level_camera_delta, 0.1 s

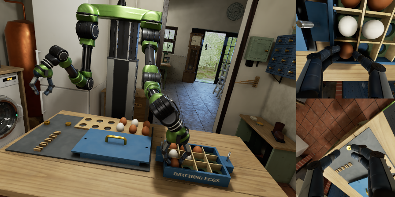R -554 321 868, -9 99 -11, 64 14 76, 25, tips 0 -22 145, 12 20 146, -12 20 146. L 160 437 557, 6 100 -1, 99 -6 -10, 29, tips 0 25 146, 12 -21 147, -12 -21 146. Base. Camera 501, 4 32 95, 99 -12 0

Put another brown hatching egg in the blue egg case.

R500500500500500500501t500500500i500500500m500500500 L499477501500500500504t500500500i500496500m500496500 B500500500
